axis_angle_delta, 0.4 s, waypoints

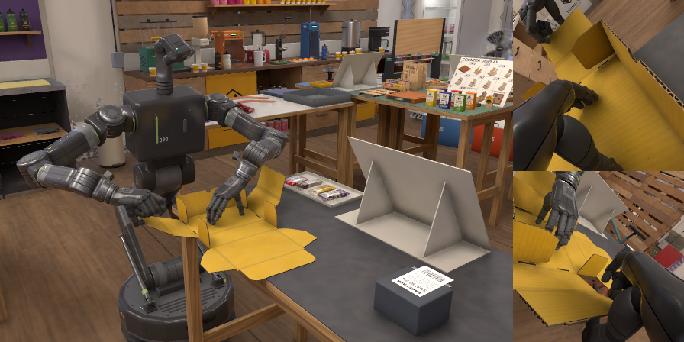R 569 -266 64, 28 38 -88, 52 71 47, 28, tips 17 17 107, 16 77 108, 6 44 74, -10 40 66, -21 39 60. L 560 -25 15, 2 -3 -100, 2 100 -3, 96, tips 15 11 123, 21 -104 125, 4 -104 125, -12 -105 122, -28 -102 104. Base. Camera 1794 -678 643, -80 50 -32, 53 84 -2

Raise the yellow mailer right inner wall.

right position: 0.2 4.5 5.2; rotation: -0.82 0.57 0.00 2.1; gripper: 2.8; thumb: 0.0 0.0 -0.1; index: 0.0 0.0 0.0; middle: 0.0 0.0 0.0; ring: 0.0 0.0 0.0; little: 0.0 0.0 0.0
left position: -0.2 0.2 -1.9; rotation: 0.87 0.49 -0.08 2.1; gripper: 8.5; thumb: -0.1 -0.5 0.1; middle: 0.0 0.2 0.2; ring: 0.0 0.0 0.0; little: 0.0 -0.2 -0.1
base: 0.0 0.0 0.0
